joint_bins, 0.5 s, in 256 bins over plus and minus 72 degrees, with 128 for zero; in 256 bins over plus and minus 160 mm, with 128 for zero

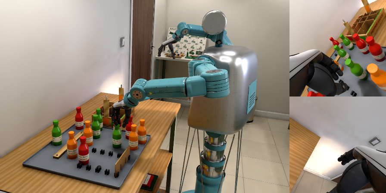R joints 126 57 -101 115 80 -77 60, 493 -244 323, 0 0 -100, 100 0 0, 96, tips 15 -12 123, 21 106 124, 4 106 125. L joints 86 128 -93 118 108 -39 -26, 270 544 163, 6 -2 -100, -99 10 -7, 19, tips 15 -30 124, 21 -63 125, 4 -64 125. Torso joints 345. Base. Camera -379 1369 664, 51 -79 -33, -83 -55 4

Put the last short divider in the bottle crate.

128 128 128 128 128 128 128 255 128 128 128 128 128 128 128 128 128 133 137 117 106 132 132 122 49 128 128 128 128 128 128 128 128 128 129 128 128 128
